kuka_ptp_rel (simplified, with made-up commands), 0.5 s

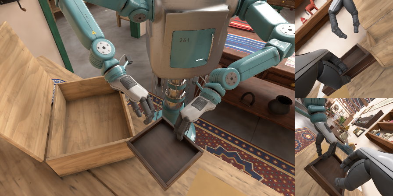R joints -28 125 11 114 16 3 91, 508 -281 244, 26 18 -95, 78 55 31, 28, tips 15 25 124, 21 69 125, 4 68 125. L joints 88 4 -99 77 -131 28 -136, 541 -163 176, 21 -29 -93, -55 76 -36, 5, tips 14 -37 123, 23 -56 126, 3 -58 126. Torso joints 371. Camera 844 -317 661, -70 10 -71, 14 99 0

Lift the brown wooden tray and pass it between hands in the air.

R: PTP_REL {A1 -0.60, A2 -0.61, A3 0.75, A4 0.06, A5 0.19, A6 -0.53, A7 0.01}
R: GRIP(28.5)
L: PTP_REL {A1 0.14, A2 -0.10, A3 0.13, A4 0.13, A5 0.07, A6 0.27, A7 0.05}
L: GRIP(0.0)
L: SET_index({index_x 0.1, index_y 1.5, index_z -1.1})
